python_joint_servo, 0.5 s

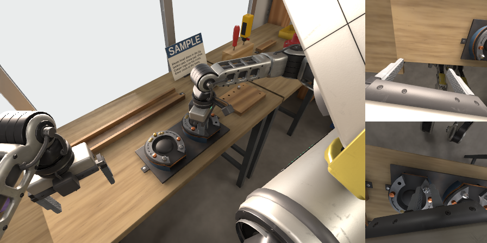R joints 81 22 -84 99 -98 94 46, 417 -43 71, 0 0 -100, -50 87 0, 22. L joints 98 78 -85 117 -83 101 -142, 361 343 167, 0 0 -100, -3 -100 0, 110. Torso joints 405. Base. Camera 62 246 582, 60 -35 -72, -56 -83 -6
right.servo_j([1.408, 0.390, -1.468, 1.729, -1.711, 1.637, 0.808])
right.gripper.move(0.022)
left.servo_j([1.711, 1.357, -1.490, 2.038, -1.441, 1.756, -2.480])
left.gripper.move(0.110)
torso.move(0.405)
base.move(0.000, 0.000, 0.000)

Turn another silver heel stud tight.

right.servo_j([1.440, 0.392, -1.508, 1.732, -1.690, 1.607, -0.256])
